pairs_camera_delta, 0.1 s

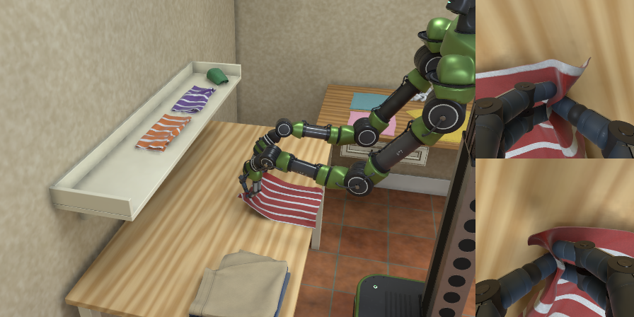R 97 52 2060, -15 83 54, 97 1 25, 0, tips 0 -5 141, 12 6 144, -12 8 144. L 44 146 1904, -14 82 55, -71 -47 52, 0, tips 0 5 142, 12 -7 144, -12 -7 144. Base. Camera 1182, -2 -86 -51

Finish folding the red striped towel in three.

R: position x=-21 y=+11 z=+14 rotation rx=+0.5 ry=-0.3 rz=+1.5 thumb thumb_x=+0 thumb_y=+15 thumb_z=-8 index index_x=+0 index_y=-13 index_z=-6 middle middle_x=+0 middle_y=-13 middle_z=-6 | L: position x=-20 y=+12 z=+13 rotation rx=+0.7 ry=-1.2 rz=+1.1 thumb thumb_x=+0 thumb_y=-17 thumb_z=-10 index index_x=+0 index_y=+14 index_z=-7 middle middle_x=+0 middle_y=+14 middle_z=-7 | base forward=+0 left=+0 turn_left=+0.0
